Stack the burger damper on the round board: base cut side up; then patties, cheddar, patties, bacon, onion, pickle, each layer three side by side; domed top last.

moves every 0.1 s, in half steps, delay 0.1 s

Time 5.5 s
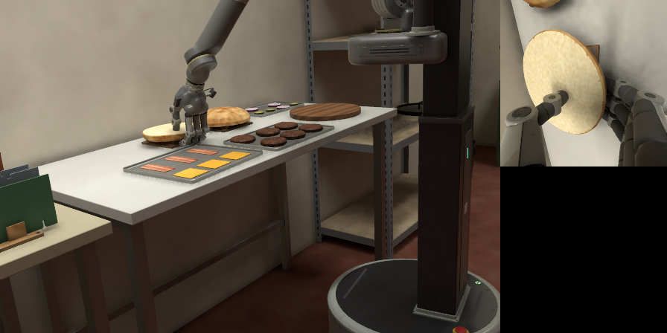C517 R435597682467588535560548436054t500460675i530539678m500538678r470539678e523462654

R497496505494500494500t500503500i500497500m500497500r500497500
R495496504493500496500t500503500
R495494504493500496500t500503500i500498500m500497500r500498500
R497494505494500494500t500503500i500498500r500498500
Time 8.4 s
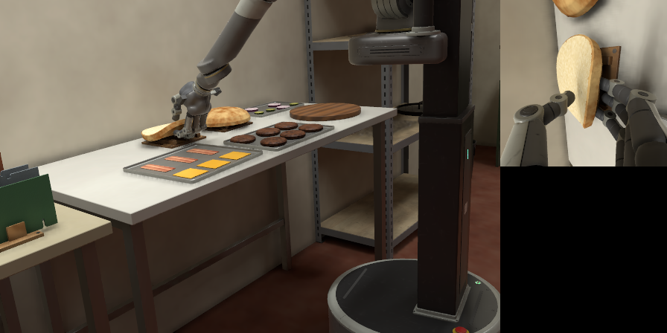C517 R434589684449567554546574451049t500472675i530529678m500544680r470529678e533473617

R488464514508500507500t500501500i500498499m500489498r500498500
R489452512506500506500i500497499
R487444515504500505500t500505501i500493500m500494500r500494500
R484442521t500503501i500489500m500490500r500490500
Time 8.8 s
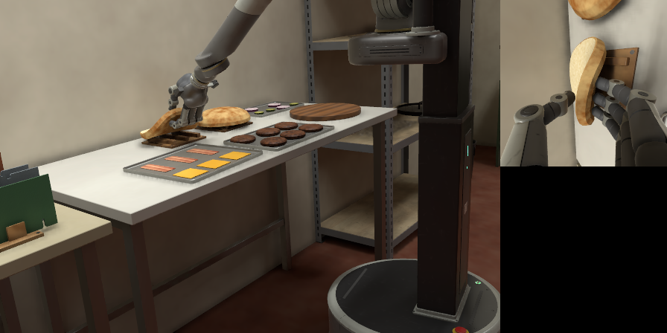C517 R431579687447563557542578454031t500473675i530528678m500527678r470527678e534471616

R481440521t500503500m500496500r500496500
R480438523t500505500i500495500m500495500r500495500
R480440523499500497500i500497500m500496500r500496500
R480440523t500501500i500499500m500499500r500499500
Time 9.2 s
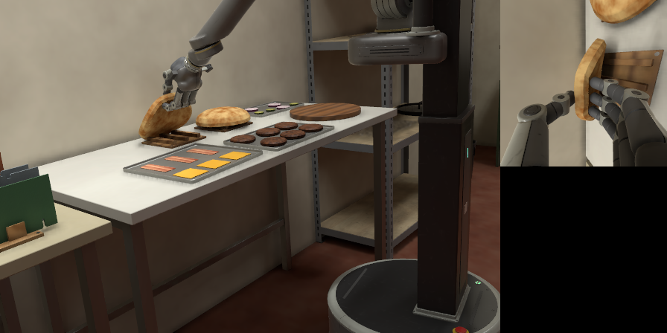C517 R427566692447562557542578454021t500477676i530520678m500521678r470521678e535462623

R480438523497500498500t500503499i500496499m500497499r500497499
R483436518495500497500t500505498i500495499m500496499r500497499
R486434517495500497500m500496499
R490440513496500495500
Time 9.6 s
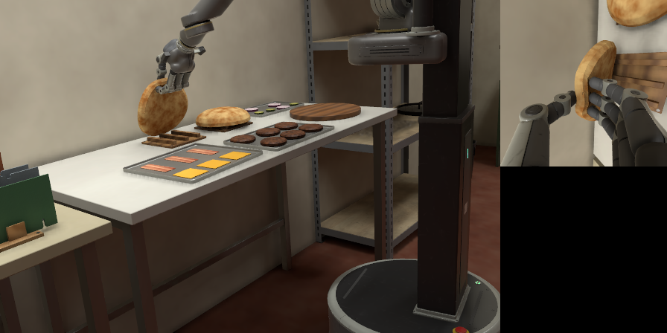C517 R422553696448565556544576452018t500479675i530518678m500520678r470520678e535450636

R493450508
R495472504498500499500
R497490501
hold
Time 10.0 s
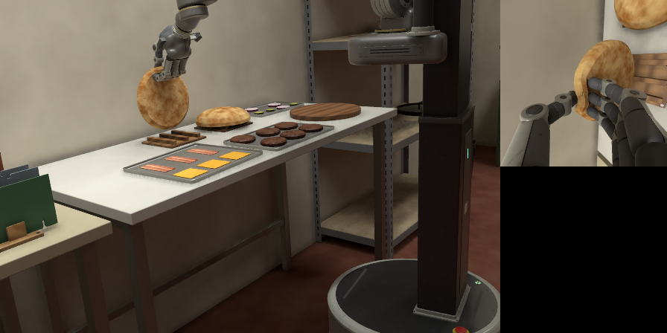C517 R421544698450567554546574451016t500480675i530517678m500519678r470519678e537443645

hold
hold
Rr500498499
R501500498
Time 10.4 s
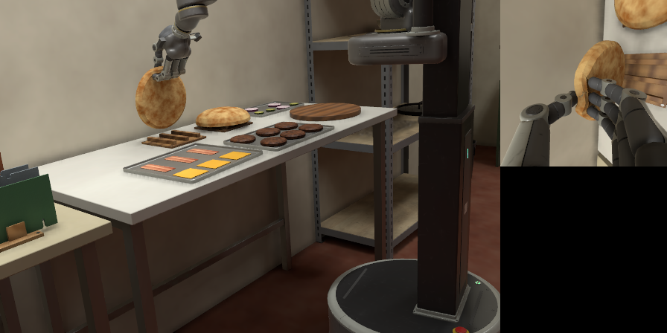C517 R421545698449567554546574451016t500480675i530517678m500519678r470519678e537443645

hold
hold
hold
hold
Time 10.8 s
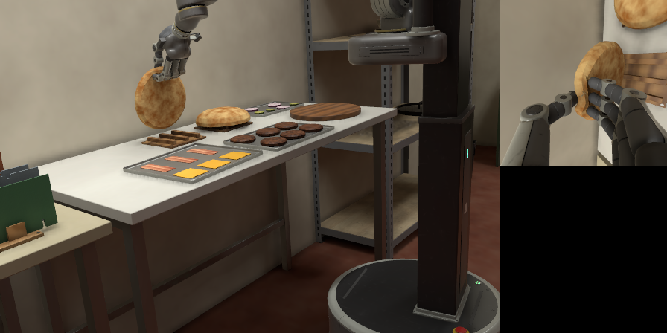C517 R421545698449567554546574451016t500480675i530517678m500519678r470518678e537443645

hold
hold
hold
Rr500498500
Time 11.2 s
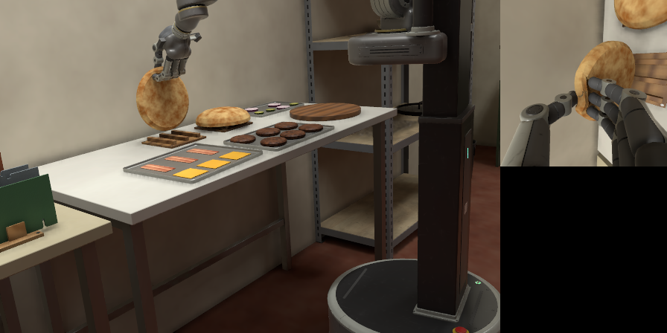C517 R421545698449567554546574451016t500480675i530516678m500519678r470518678e537443645

hold
R504490500
R506476501500502500500
R515458506500506500500m500497499
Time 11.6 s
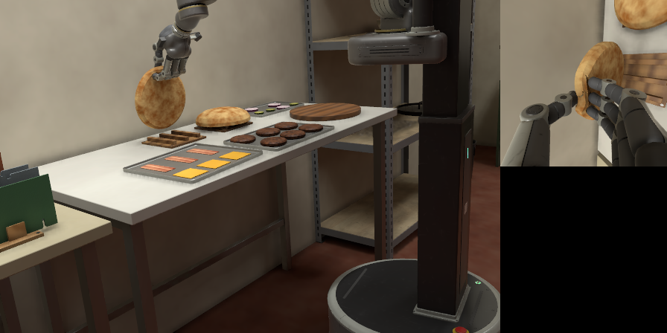C517 R421544698450567554546574451015t500480675i530516678m500519678r470518678e537443645

R524444511500508500500
R538444517500512500500
R552454523500516500500
R560470528500520500500
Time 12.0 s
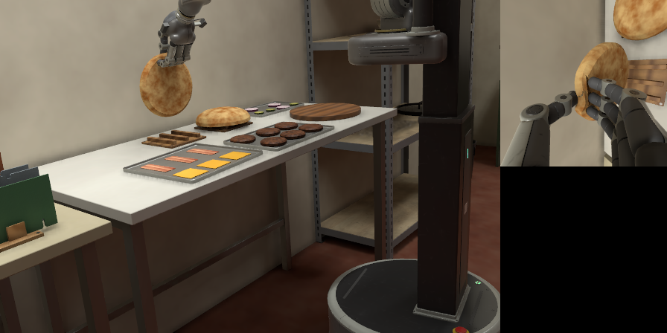C517 R428533701454567558542574447015t500480675i530516678m500519678r470518678e543436646

R567484532500524500500i500498499
R570494531501524498500
R570498531501522498500
R567498532500522500500e519488488
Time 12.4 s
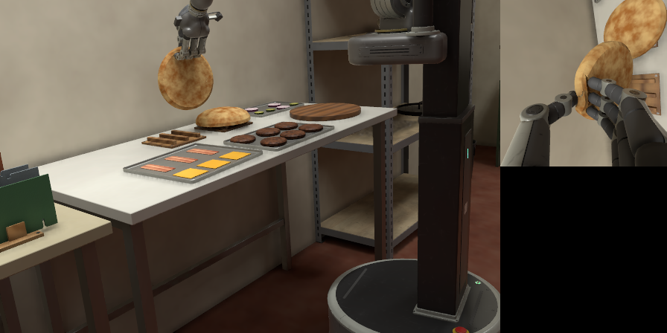C517 R443530707464567564533574441015t500481675i530516678m500519678r470518678e549430646

R569500533500524500500e516490488
R570500531501524498500
R569498533501524498500
R569498533501524498500
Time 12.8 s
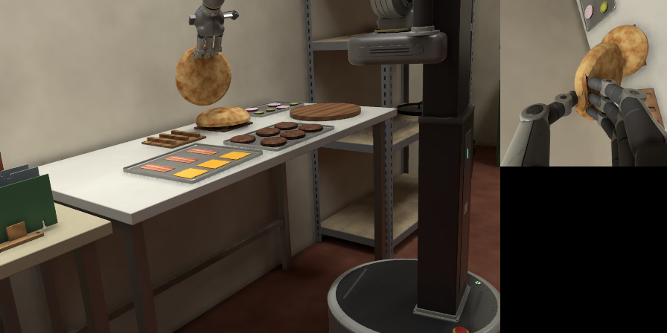C517 R458530715475567570522574436015t500481675i530516678m500519678r470518678e553427644

R569498533501524498500
R569498533500524500500
R568500530500524500500
R569498533501522498500
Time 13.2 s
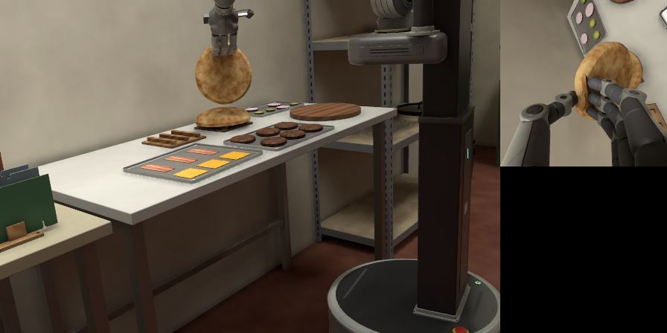C517 R474530722488567573510574433015t500481675i530516678m500519678r470518678e557424645

R569498533501522498500
R569500533500524500500
R569500533500524500500
R567500532501524498500
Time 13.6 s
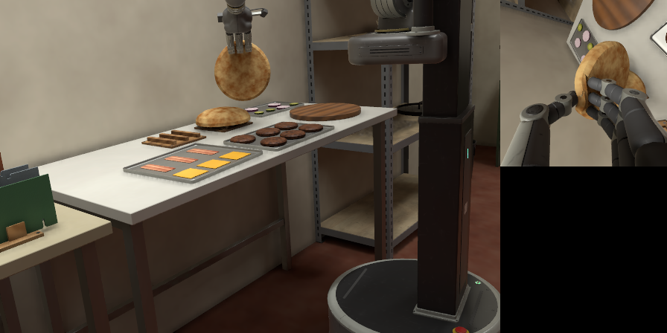C517 R490530729501567574499574433015t500481675i530516678m500519678r470518678e560422647

R569498533501524498500
R569498533500522500500e509494505
R569498533500522500500
R569498533501522498500
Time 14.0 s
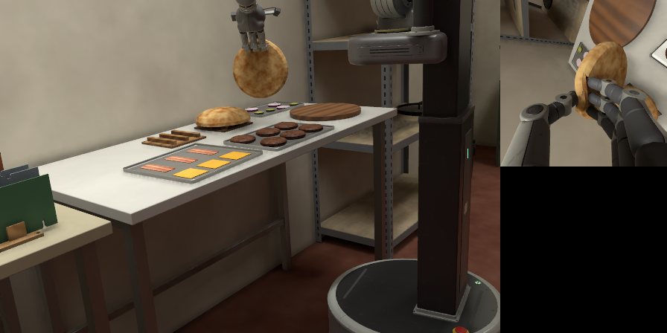C517 R505530736514567573487574434015t500481675i530516678m500519678r470518678e562420649

R567498532501524498500
R569500533500524500500
R569498533500524500500
R569498533501522498500
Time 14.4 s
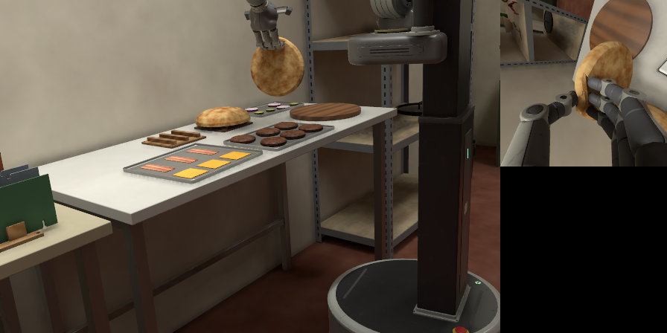C517 R521530743526567569476574437015t500481675i530516678m500519678r470518678e564418652

R568498534501522498500
R571500534501524498500
R569500533500524500500
R568498534500522500500
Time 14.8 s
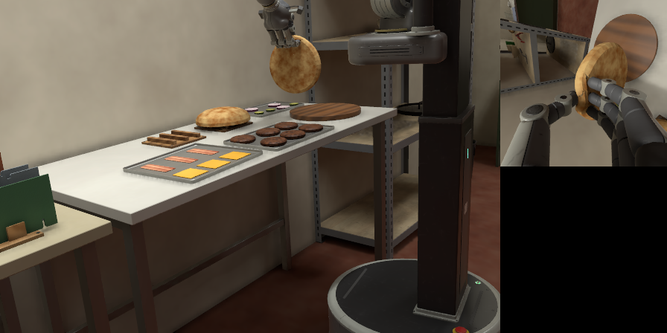C517 R537530751539567563466574443015t500481675i530516678m500519678r470518678e564417656

R568498534500522500500
R569498533500522500500e494502515
R569498533501522498500
R569498533501522498500
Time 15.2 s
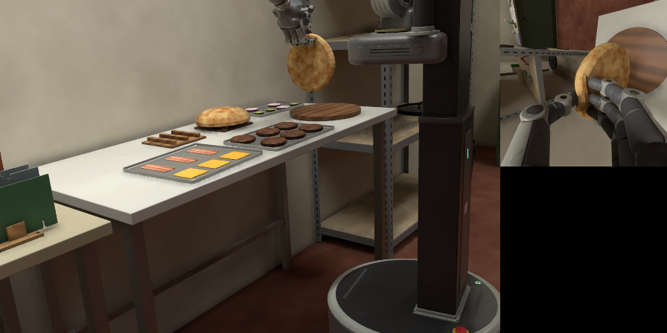C517 R552530758548567556456574449015t500481675i530516678m500519678r470518678e564417660

R568498534500522500500
R570498535500524500500
R571500534501524498500
R566506533501522498500
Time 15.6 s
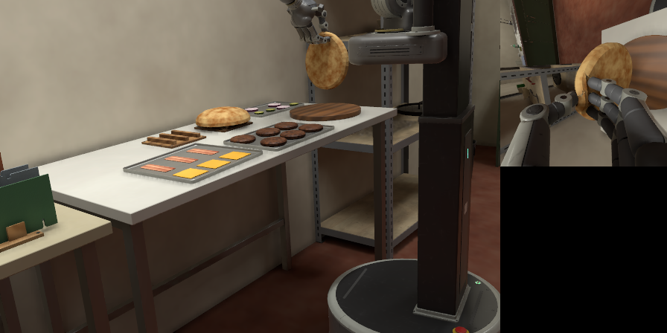C517 R568529765558567546448574458015t500481675i530516678m500519678r470518678e562418666

R563516531500520500500
R556532527500516500500
R542548519500514500500
R525548512500510500500
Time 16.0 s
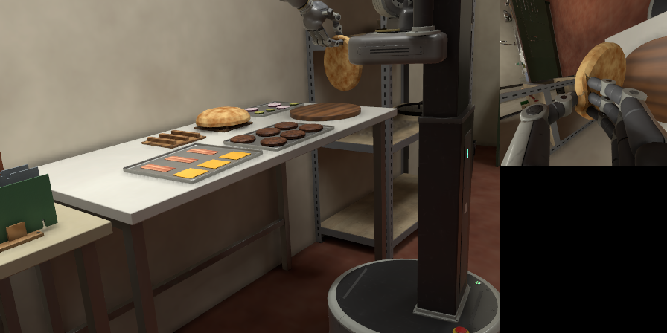C517 R582535772564567537443574466015t500481675i530516678m500519678r470518678e556421674

R514538508502504501500
R508522502
R503508499
R498500499500500500500
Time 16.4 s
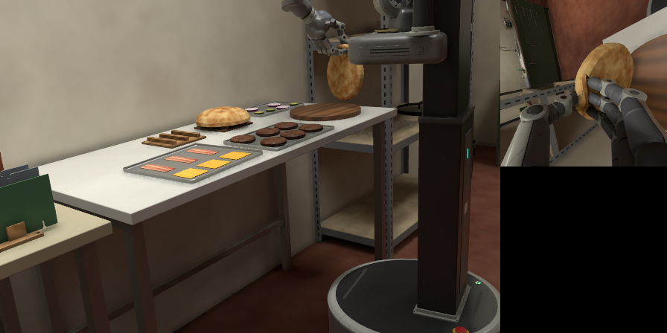C517 R585543773566567536441575468015t500481675i530516678m500519678r470518678e550427679

hold
R500498500
hold
hold
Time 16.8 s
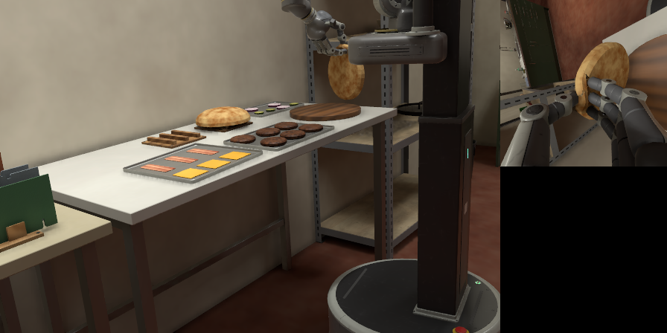C517 R585543773566567535441575468015t500481675i530516678m500519678r470518678e549427679

hold
hold
hold
hold
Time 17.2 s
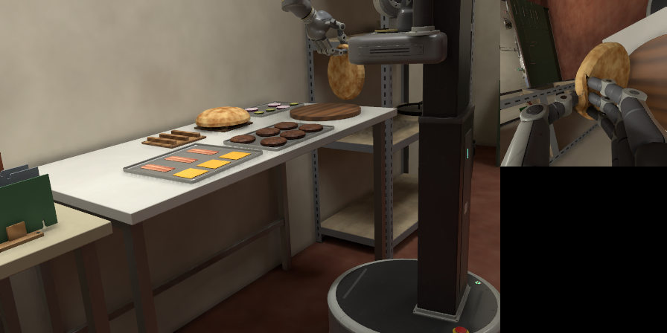C517 R585543773566567535441575468015t500481675i530516678m500519678r470518678e549427679

hold
hold
hold
hold
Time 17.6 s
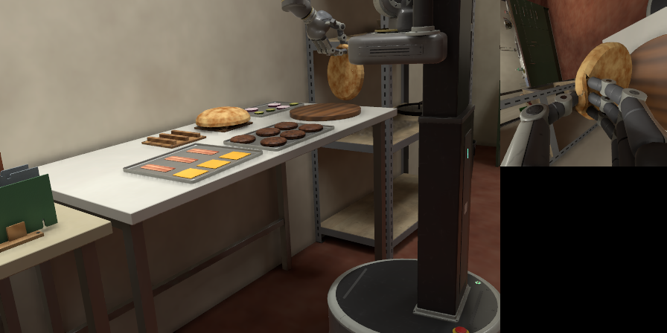C517 R585543773566567535441575468015t500481675i530516678m500519678r470518678e549427679

hold
hold
hold
hold
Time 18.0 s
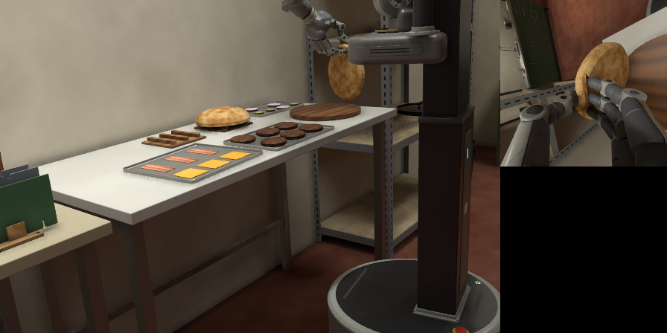C517 R585543773566567535441575468015t500481675i530516678m500519678r470518678e549427679

hold
hold
hold
hold
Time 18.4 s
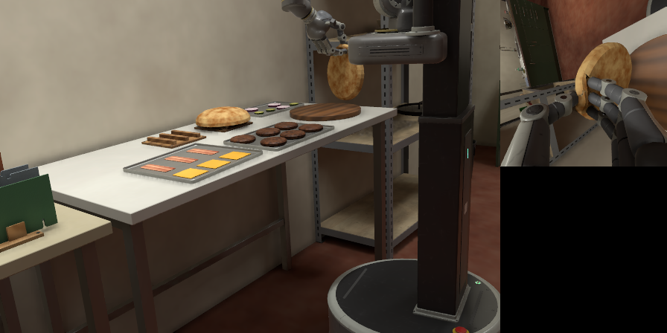C517 R585543773566567535441575468015t500481675i530516678m500519678r470518678e549427679

hold
hold
hold
hold
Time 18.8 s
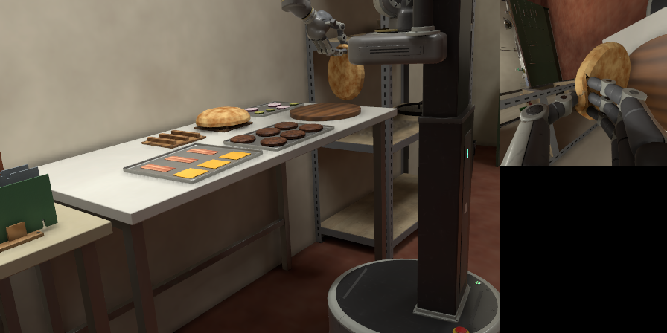C517 R585543773566567535441575468015t500481675i530516678m500519678r470518678e549427679

hold
hold
hold
hold
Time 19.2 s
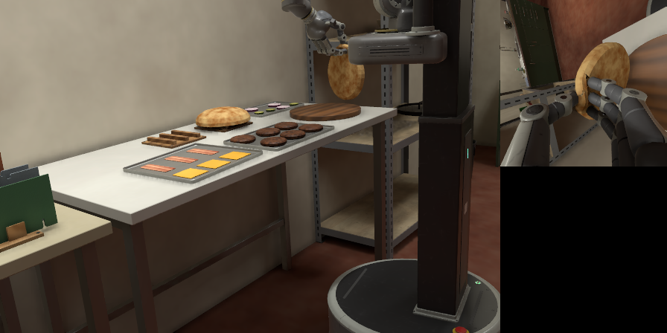C517 R585543773566567535441575468015t500481675i530516678m500519678r470518678e549427679

R500518500
R498538499
R494548499
R489550496499498502500
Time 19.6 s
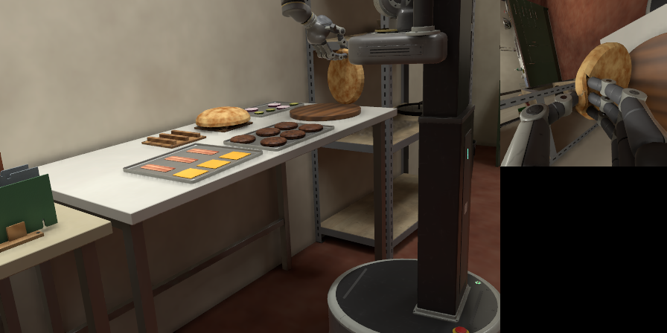C517 R584548773566566535442575468015t500481675i530516678m500519678r470518678e547430680

R479546488
R470542480e469530494
R462536478e472528489
R458532476
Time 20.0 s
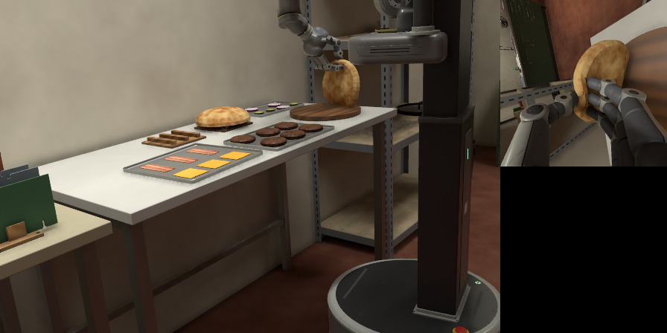C517 R579558770565567536442574468014t500481675i530515677m500518678r470517678e540436681

R462532478
R462532478
R461534480
R461534480
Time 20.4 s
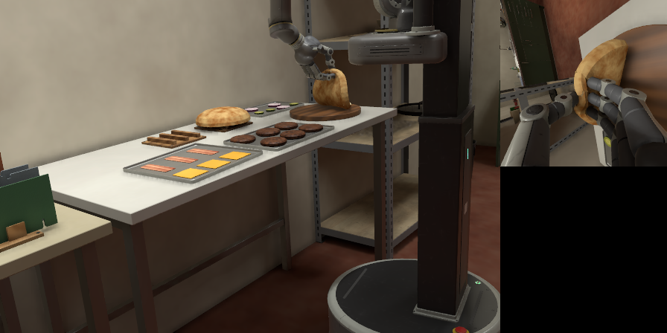C517 R570566765565567536441574467014t500481675i530515677m500518678r470517678e535442679

R464536479
R465538480499500502500
R467540481
R468540484498500503500
